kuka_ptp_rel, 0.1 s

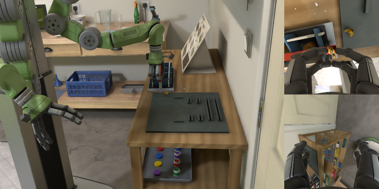R joints 56 -14 -7 146 162 144 -117, 335 -313 129, 56 22 -80, -73 -32 -60, 126, tips 18 -74 147, 18 74 147, -18 74 147, -18 -74 147. L joints 23 -33 82 52 136 126 -152, 417 340 63, 0 0 -100, 9 -100 0, 15, tips 19 15 131, 18 -16 131, -18 -8 129, -18 8 130. Torso joints 791. Base. Camera 937 -977 640, -38 82 -42, 92 39 -6

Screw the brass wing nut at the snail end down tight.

L: PTP_REL {A1 -0.89, A2 0.90, A3 -1.98, A4 1.89, A5 -1.09, A6 1.03, A7 12.16}
L: GRIP(31.0)
L: SET_thumb({thumb_x 0.0, thumb_y 5.0, thumb_z 0.0})
L: SET_index({index_x 0.0, index_y -6.7, index_z 0.1})
L: SET_middle({middle_x 0.0, middle_y -7.6, middle_z 1.1})
L: SET_ring({ring_x 0.0, ring_y 8.6, ring_z 0.1})
